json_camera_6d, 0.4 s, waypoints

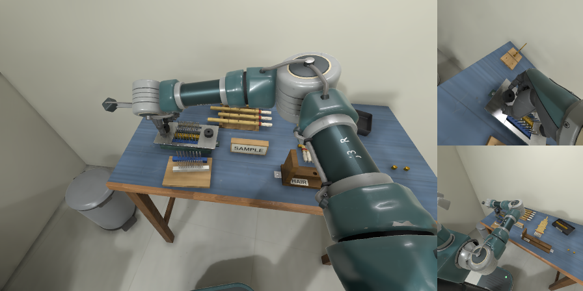R -180 -59 646, -1 64 77, -7 -77 63, 25, tips 15 19 124, 15 74 126, 6 44 72, -10 41 64, -21 39 58. Base. Head -8 50. Camera 517, 0 -64 -77
{"arm": {"position": [-0.180, -0.059, 0.646], "rotation": [-0.998, 0.046, -0.052, -0.069, -0.770, 0.635], "gripper": 0.025, "thumb": [0.015, 0.019, 0.124], "index": [0.015, 0.074, 0.126], "middle": [0.006, 0.044, 0.072], "ring": [-0.010, 0.041, 0.064], "little": [-0.021, 0.039, 0.058]}, "base": [0.000, 0.000, 0.000], "head": [-0.141, 0.874]}

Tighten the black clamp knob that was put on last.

{"arm": {"position": [-0.165, -0.032, 0.623], "rotation": [-0.999, 0.034, -0.041, -0.053, -0.771, 0.635], "gripper": 0.025, "thumb": [0.015, 0.019, 0.124], "index": [0.015, 0.073, 0.126], "middle": [0.006, 0.044, 0.073], "ring": [-0.010, 0.041, 0.066], "little": [-0.021, 0.040, 0.059]}, "base": [0.000, 0.000, 0.000], "head": [-0.131, 0.871]}
